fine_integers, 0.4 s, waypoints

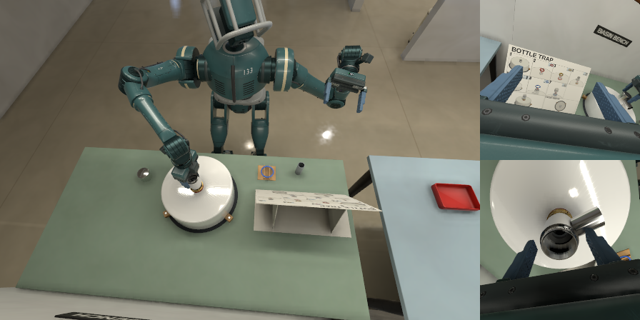R 539 -139 960, 1 0 -100, -97 24 -1, 76. L 324 402 1159, 95 -19 -24, -16 -97 16, 110. Base. Camera 881 103 1736, -48 -6 -87, -7 100 -3
53882,-13915,95974,-19297,24674,-49,7616,32356,40207,115933,23076,-359,17830,11000,0,0,0

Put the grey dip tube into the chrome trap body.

53516,-14333,98337,-19825,24299,-311,7617,33695,41028,113390,23617,-143,17338,7000,22,-22,6
